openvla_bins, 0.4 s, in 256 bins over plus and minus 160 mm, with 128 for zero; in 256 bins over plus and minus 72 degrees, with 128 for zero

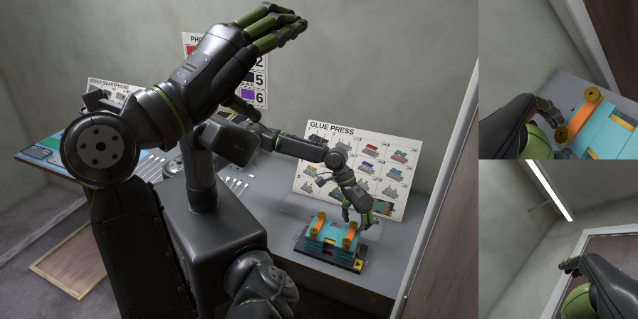R 35 -111 433, 73 -2 68, 28 -90 -33, 96, tips 15 -12 123, 21 106 124, 4 106 125, -13 107 122, -28 104 102. L 371 206 1126, 5 83 56, -66 -40 64, 36, tips 15 -21 124, 23 -72 125, 7 -73 126, -10 -40 65, -22 -39 59. Base. Camera 920, -4 -83 -55

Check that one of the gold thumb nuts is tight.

128 128 128 128 128 128 255 128 128 128 128 128 128 128 128 128 128 128 128 128 128 128 119 113 101 127 114 120 96 128 128 128 128 128 128 128 128 128 128 128 129 128 128 128 128 128 128
